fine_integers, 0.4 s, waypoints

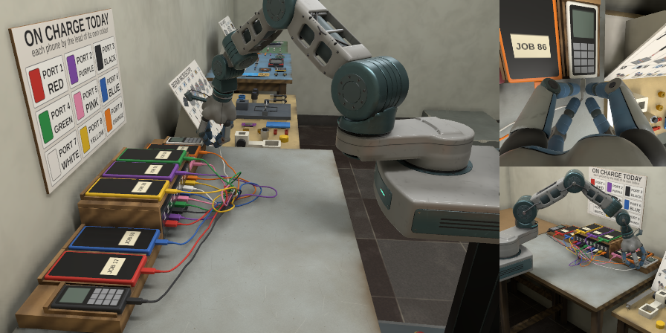R 618 -339 53, 24 -25 -94, -68 -73 2, 21, tips 0 -20 157, 20 0 157, 0 20 158, -20 0 157. Base. Camera 359 862 530, 11 -90 -42, -99 -12 0
61848,-33872,5345,27508,-10825,4847,2104,0,-1992,15736,1993,0,15733,0,2012,15785,-1997,0,15746,0,0,0

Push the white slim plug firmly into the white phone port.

62012,-33999,4869,27514,-10830,4832,2034,0,-2011,15727,1985,0,15736,0,2004,15736,-2040,0,15762,-3,0,1
